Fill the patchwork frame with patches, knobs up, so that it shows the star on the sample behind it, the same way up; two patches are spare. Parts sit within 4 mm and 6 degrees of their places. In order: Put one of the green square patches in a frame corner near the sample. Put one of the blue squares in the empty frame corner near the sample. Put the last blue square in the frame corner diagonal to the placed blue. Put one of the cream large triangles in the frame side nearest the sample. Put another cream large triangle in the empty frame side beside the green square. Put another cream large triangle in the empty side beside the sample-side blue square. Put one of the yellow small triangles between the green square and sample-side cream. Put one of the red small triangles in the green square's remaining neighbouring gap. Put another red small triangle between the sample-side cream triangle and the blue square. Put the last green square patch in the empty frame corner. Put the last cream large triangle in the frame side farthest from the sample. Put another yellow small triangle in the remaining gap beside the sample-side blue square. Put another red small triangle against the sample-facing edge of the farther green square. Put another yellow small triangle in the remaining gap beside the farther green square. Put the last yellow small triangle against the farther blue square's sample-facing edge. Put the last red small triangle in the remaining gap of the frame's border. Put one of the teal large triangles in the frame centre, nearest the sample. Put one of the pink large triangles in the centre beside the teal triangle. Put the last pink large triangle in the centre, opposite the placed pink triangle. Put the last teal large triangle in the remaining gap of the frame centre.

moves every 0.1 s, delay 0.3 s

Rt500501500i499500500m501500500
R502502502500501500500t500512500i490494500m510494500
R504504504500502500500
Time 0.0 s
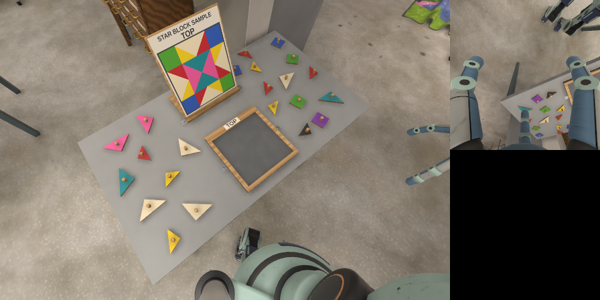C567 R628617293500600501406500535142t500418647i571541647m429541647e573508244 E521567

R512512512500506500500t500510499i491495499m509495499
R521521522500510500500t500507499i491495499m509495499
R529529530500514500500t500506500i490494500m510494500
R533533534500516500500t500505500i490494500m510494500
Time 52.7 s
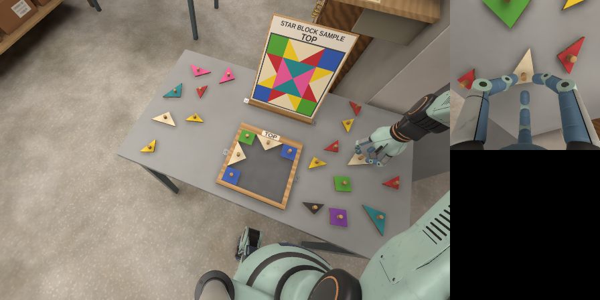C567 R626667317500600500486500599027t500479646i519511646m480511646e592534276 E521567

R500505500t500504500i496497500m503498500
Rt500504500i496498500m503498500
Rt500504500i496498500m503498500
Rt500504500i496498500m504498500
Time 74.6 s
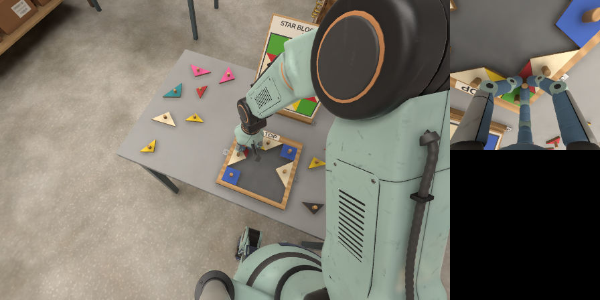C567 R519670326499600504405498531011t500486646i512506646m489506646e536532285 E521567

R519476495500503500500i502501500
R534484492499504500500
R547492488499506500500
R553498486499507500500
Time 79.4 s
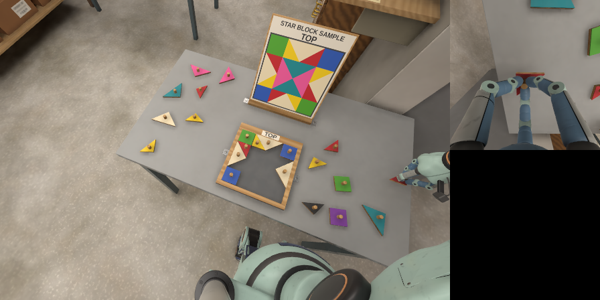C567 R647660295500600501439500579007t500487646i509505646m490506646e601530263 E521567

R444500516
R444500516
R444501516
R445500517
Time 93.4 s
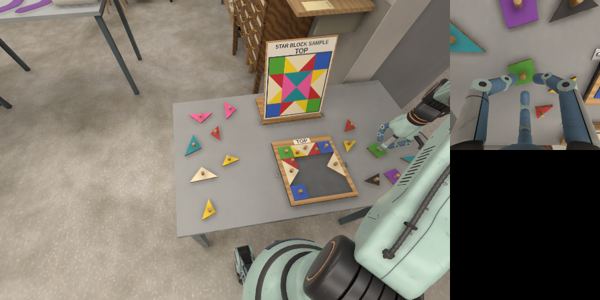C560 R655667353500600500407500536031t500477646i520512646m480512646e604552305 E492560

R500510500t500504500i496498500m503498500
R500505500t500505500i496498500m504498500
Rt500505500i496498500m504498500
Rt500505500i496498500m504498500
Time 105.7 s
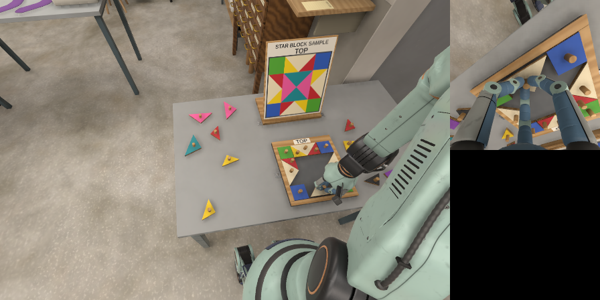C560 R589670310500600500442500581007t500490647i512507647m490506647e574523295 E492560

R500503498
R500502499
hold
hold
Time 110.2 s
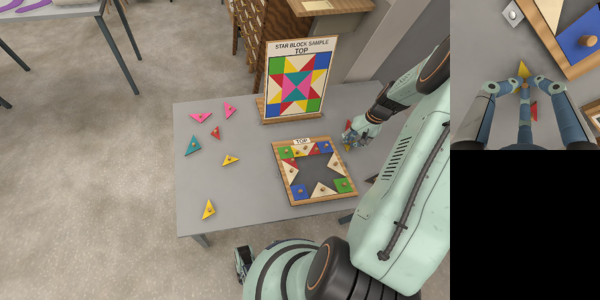C560 R628674361500600500451500587007t500488647i510506647m490506647e592549312 E492560

R483472490500497500500
R470482483499495500500
R460491476499494500500
R454498473500492500500
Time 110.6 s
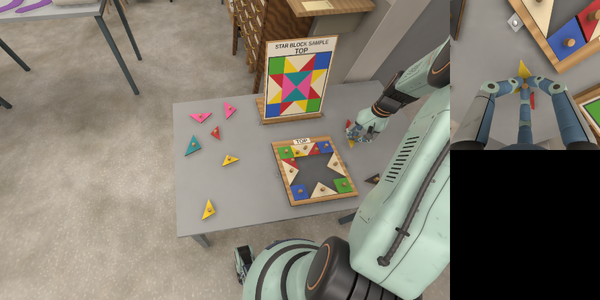C560 R626663359500600501450499587007t500488646i510506646m491506646e589542308 E492560

R456505474500493500500
R464511479499494501500
R479517487499496501500
R490521494
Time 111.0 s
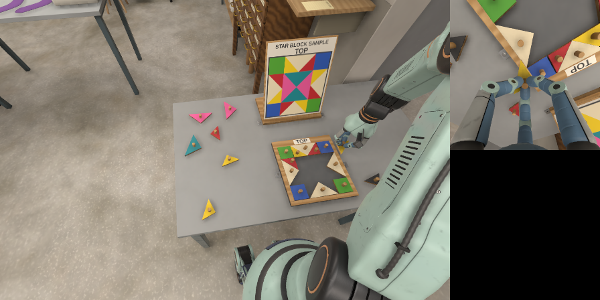C560 R611660350501600501443500582007t500488646i510506646m491506646e579531302 E492560

R497517498
R500510500
R500504500
hold
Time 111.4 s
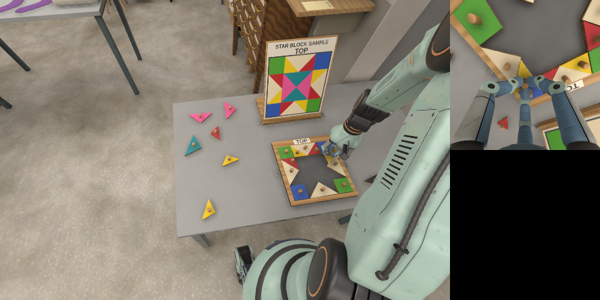C560 R600666344500600500438500579007t500488646i510506646m491506646e576530303 E492560

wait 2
R500501501
R500502502500502500500
R500503502
R500505501
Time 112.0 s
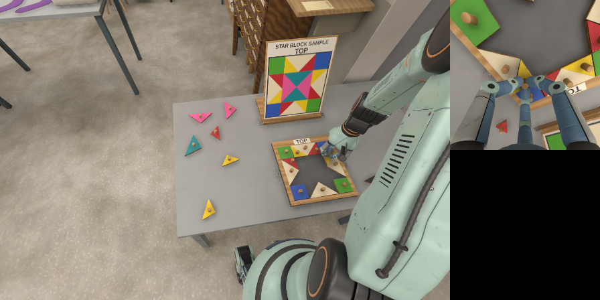C560 R600669344500600500438500579007t500488646i510506646m491506646e577532305 E492560

R500506500
R501505501
R502504501
R502503500
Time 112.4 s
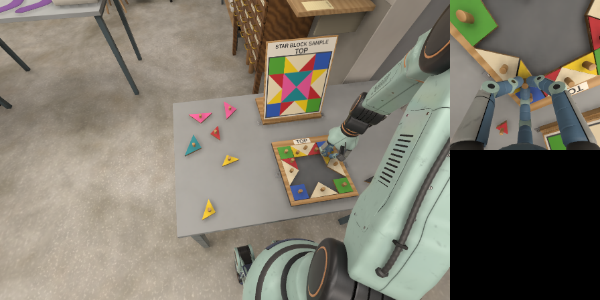C560 R600670344500600500440500580007t500488646i510506646m491506646e577533306 E492560

R501503500
hold
hold
Rt500509496i489493494m511493494
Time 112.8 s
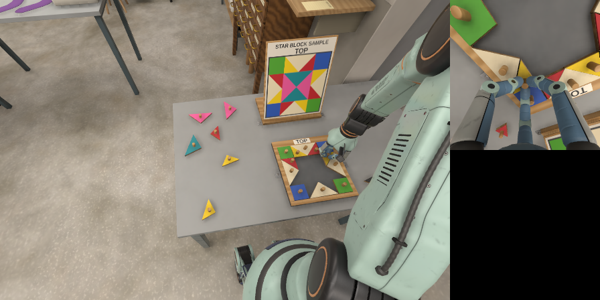C560 R601672345500600500440500580007t500488646i510506646m491506646e578535307 E492560

R500501500t500504499i495497498m505497498
Rt500499500i501500500m499500500
R500500500t500497500i502501500m498501500
R500495500t500496499i504502499m496502499
R500488500t500489499i509506499m490506499
R502478501t500492500i508505500m491505500
R504472504500498500500
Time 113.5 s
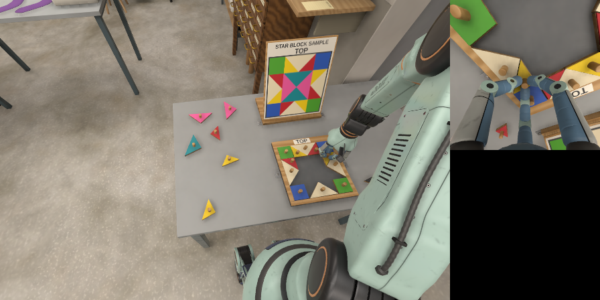C560 R601672345500600500440500580011t500486647i512506647m489506647e578535307 E492560

R512475513500493500500
R522483523500487500500
R530492532500483500500
R535498538500480500500
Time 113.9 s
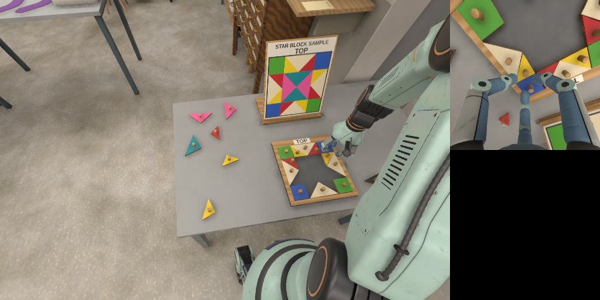C560 R602663346500600500438500578030t500477646i520511646m480512646e576530303 E492560

R537500540500479500500
R537500540500479500500
R537501540500479500500
R536502539501479500500
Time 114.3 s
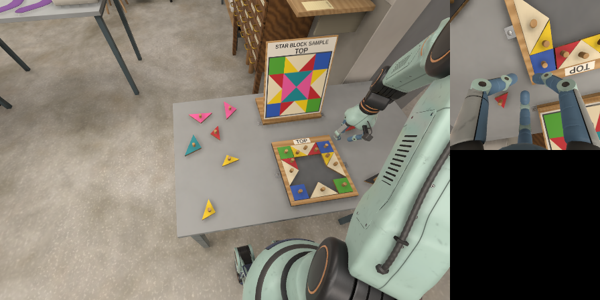C560 R615659360500600500419500559031t500477646i520511646m480512647e581535306 E492560

R532504534501482500500
R526508528501485499500
R516513518501491499500
R507515508501496499500
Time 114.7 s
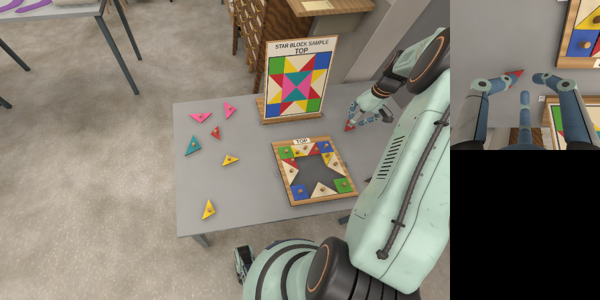C560 R631660377499600499405499531031t500477646i520511646m480512647e590551314 E492560

R502512503
R500507501
R500503500
hold
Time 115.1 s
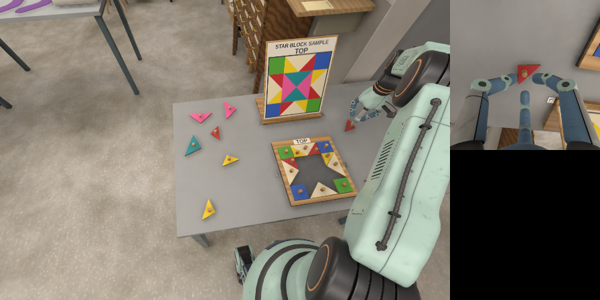C560 R637665384500600500402500519031t500477646i520511646m480512647e595563318 E492560

hold
R500508499t500504500i496498500m504498500
R500515499
R500517499t500504500m504498500
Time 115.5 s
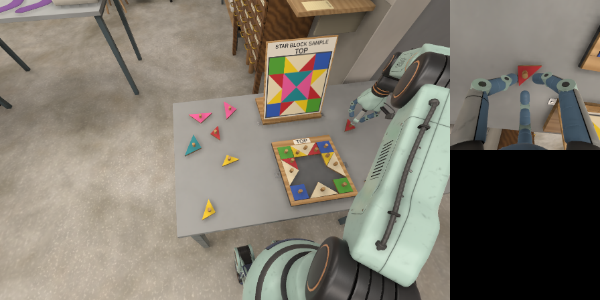C560 R637666384500600500402500519031t500477646i520511646m480512647e595564318 E492560

R501515500t500504500i496498500m504497500
R500510500t500504500i496498500m504497500
R500505500t500504500i496498500m504497500
R500501500t500504500i496498500m505498500
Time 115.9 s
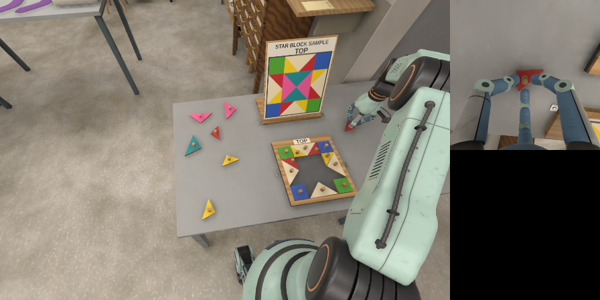C560 R637672384500600500402500519022t500481646i517510646m483510647e595567319 E492560

Rt500504500i496498500m505498500
Rt500504500i496498500m505497500
R500499500t500501500i499499500m502499499
R500494500t500504498i494496497m506496496
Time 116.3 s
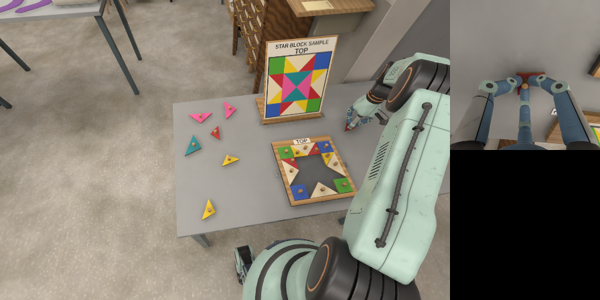C560 R637674384500600500402500519012t500486646i512507646m488507647e596569320 E492560

R500487500t500508495i489493493m511493492
R499475498500501500500t500510494i486492491m514492491
R497467495500504501500m513493492
R492471486500512500500i487493492
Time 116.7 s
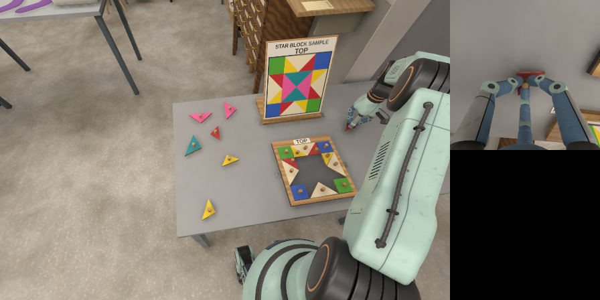C560 R637672384500600500402500519008t500488647i511506647m490506647e595568319 E492560

R486481476500520500500
R480491468500528500500
R477497461500533500500
R476500459499535501500
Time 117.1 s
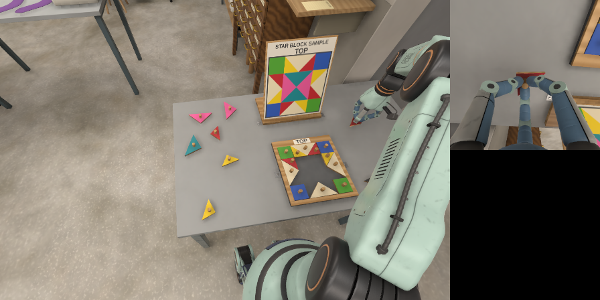C560 R635662381500600501404500528007t500488646i510506646m491505646e593558316 E492560

R475500458499536501500
R475500458499536500500
R475500458500536500500
R476500459500536501500
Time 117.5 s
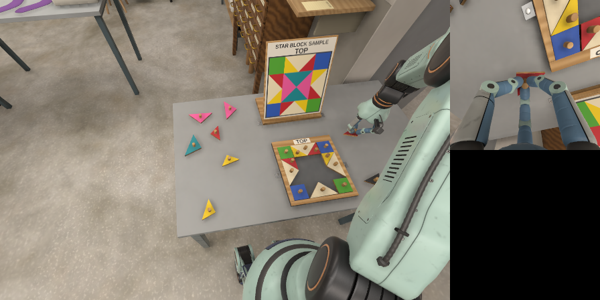C560 R625659363500600501431500573007t500488646i510506646m491505646e588542309 E492560

R476500458499536501500
R476500459499536500500
R476501460499534500500
R478505464500531501500
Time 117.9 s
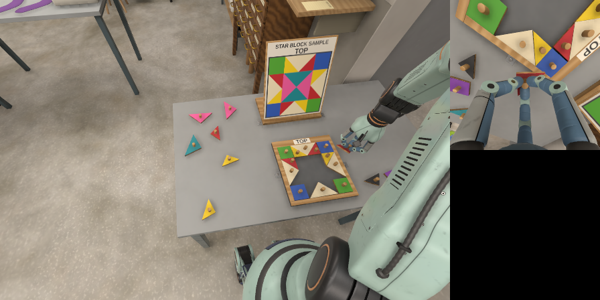C560 R614659345500600501479499598007t500488646i510506646m491505646e582531301 E492560

R483510471500525501500
R490517483499515500500
R495521492499507500500
R498517498
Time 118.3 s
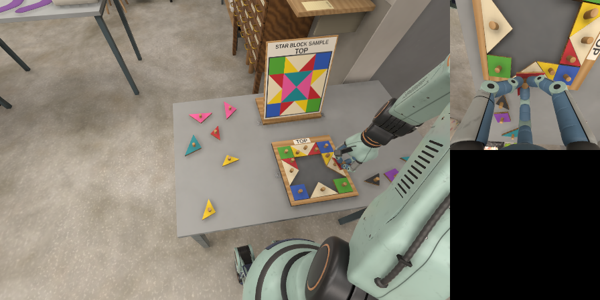C560 R605661328500600501527499596007t500488646i510506646m491505646e578523294 E492560

R500510500
R500504500500500500500
R500501500
hold
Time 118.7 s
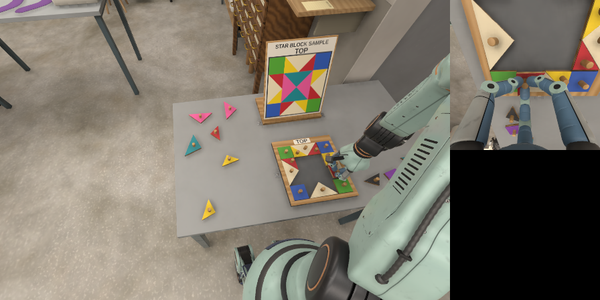C560 R603668325500600500536500593007t500488646i510506646m491505646e579526297 E492560

hold
R501501501
R501502501500501500500
R501503501
R500504501500501500500
R500505500
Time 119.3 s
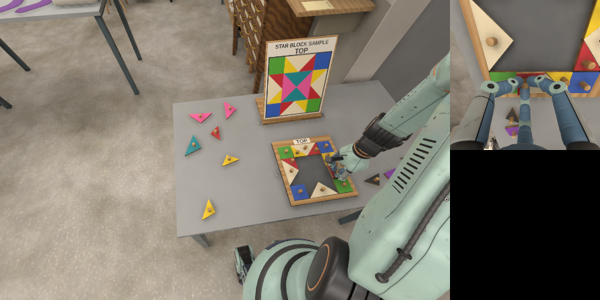C560 R603669325500600500537500593007t500488646i510506646m491505646e580527298 E492560

R502505500m512493493
R503505500
R502504500
R500503500
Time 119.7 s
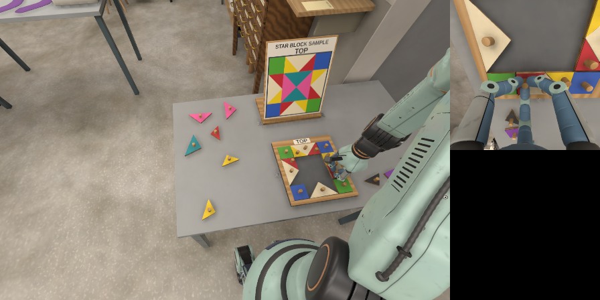C560 R603671325500600500538500593007t500488646i510506646m491505646e580528299 E492560

hold
hold
Rt500509496i488493493m511494494
Rt500504498i494497497m506497497
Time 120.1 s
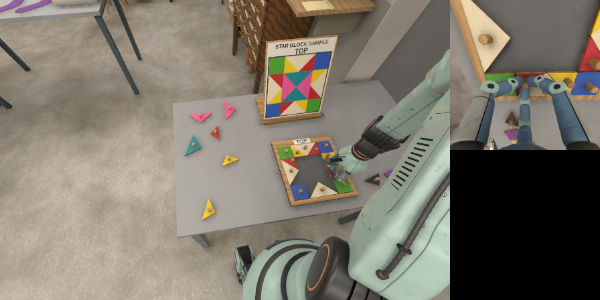C560 R604673325500600500538500593007t500488646i510506646m490505646e581530300 E492560

R500501500t500499500i501500500m499500500
Rt500498500i502501500m498501500
R500500500t500496500i503502500m497502500
R500494500t500490500i509505500m491506500
R500487500
R498478500500499500500
R494472501500497500500
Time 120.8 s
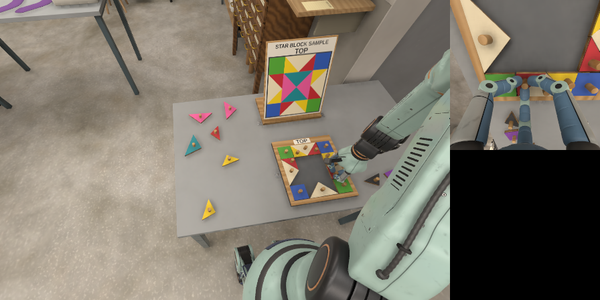C560 R604673325500600500538500593012t500485646i512507646m488506646e582530300 E492560

R480475504500491500500
R464484506500484500500
R451492508500478500500
R443498510500474501500
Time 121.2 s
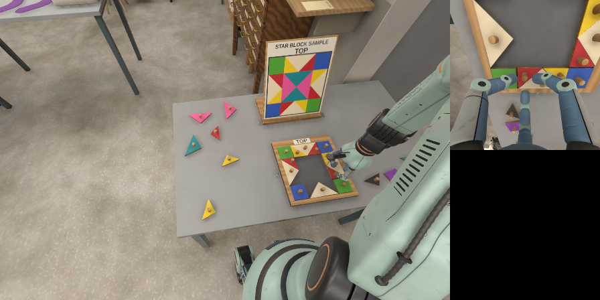C560 R603664325500600500536500593030t500477646i520511646m480512646e577524294 E492560

R439500511500472501500
R438500511500471500500
R437500510500471500500
R438500510500472501500
